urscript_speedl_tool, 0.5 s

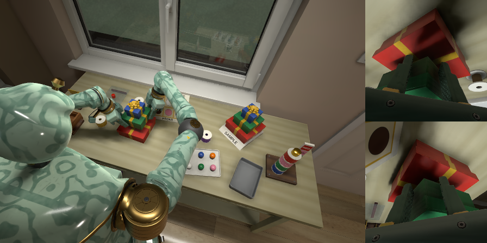R -126 755 620, -35 92 -17, 40 -1 -92, 40. L -245 757 568, 36 92 14, -39 1 92, 40. Base. Camera 853, 4 79 61, 100 -6 0

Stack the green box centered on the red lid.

speedl(in_tool([0.008, -0.006, 0.016, -0.01, 0.00, -0.03]), a=5) # right
rq_move(165) # right
speedl(in_tool([0.008, 0.001, 0.019, -0.02, 0.00, -0.03]), a=5) # left
rq_move(165) # left
set_base([0.000, 0.000, 0.000])
